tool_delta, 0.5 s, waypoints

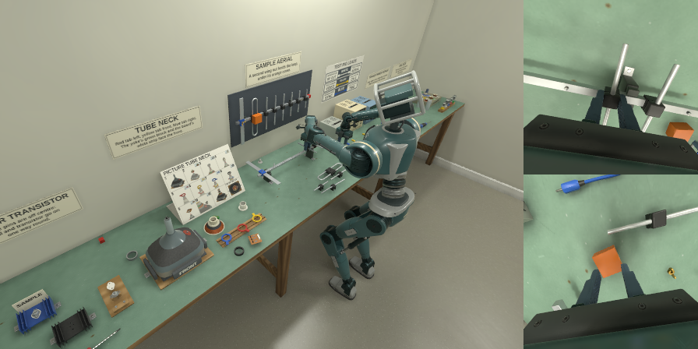R 583 1038 1743, 0 100 0, 66 0 -75, 37. L 323 1020 1664, 0 100 0, 75 0 67, 25. Base. Camera 1113, 1 60 80, 100 -1 0

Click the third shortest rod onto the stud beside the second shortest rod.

R500500500 L501499496500500500491 B500500500
